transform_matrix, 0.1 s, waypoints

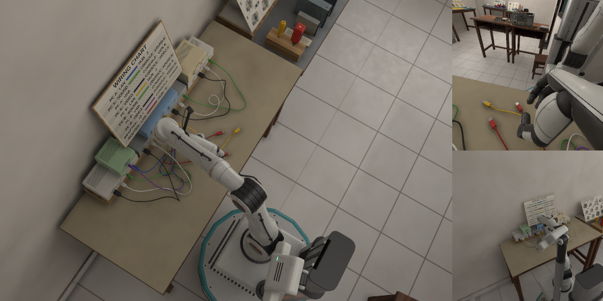R 444 -220 113, -2 -44 -90, -99 12 -4, 11, tips 24 43 154, 25 90 156, 9 62 106, -14 57 94, -30 55 85. Base. Camera 137 379 1973, 12 -31 -94, -86 -52 6
matrix: -0.124 -0.992 -0.021 0.444 -0.888 0.120 -0.444 -0.220 0.443 -0.036 -0.896 0.113; gripper: 0.011; thumb: 0.024 0.043 0.154; index: 0.025 0.090 0.156; middle: 0.009 0.062 0.106; ring: -0.014 0.057 0.094; little: -0.030 0.055 0.085
base: 0.000 0.000 0.000

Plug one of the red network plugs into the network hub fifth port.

matrix: -0.231 -0.971 -0.057 0.451 -0.866 0.232 -0.444 -0.251 0.444 -0.053 -0.894 0.103; thumb: 0.024 0.043 0.155; index: 0.024 0.090 0.156
